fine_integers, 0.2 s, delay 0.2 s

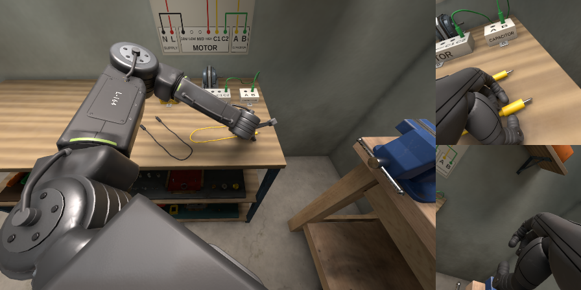R 483 -141 344, 37 10 -92, 89 24 39, 13, tips 14 21 90, 14 58 91, 5 37 62, -8 34 55, -18 33 50. L 554 156 -2, 27 -30 -91, -73 -68 0, 11, tips 14 -23 91, 14 -56 91, 5 -37 62, -8 -34 55, -18 -33 50. Base. Head 32 50. Camera 118 41 451, 54 34 -77, 53 -85 0
48283,-14081,34388,17419,22727,4588,1340,1427,2131,9008,1415,5788,9133,520,3675,6219,-826,3415,5514,-1835,3318,5001,55382,15601,-175,26779,-11634,5629,1084,1428,-2280,9055,1441,-5591,9127,514,-3658,6237,-831,-3371,5525,-1832,-3269,5016,0,0,0,5624,8722

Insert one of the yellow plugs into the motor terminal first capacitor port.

48299,-14086,34374,17416,22729,4571,1338,1430,2126,9005,1443,5829,9160,520,3679,6233,-829,3432,5466,-1821,3319,5011,55334,15616,-261,26758,-11676,5611,366,1455,-2776,9043,1541,-5091,9127,511,-3694,6266,-842,-3412,5562,-1791,-3266,4944,-1,-1,-1,5617,8722
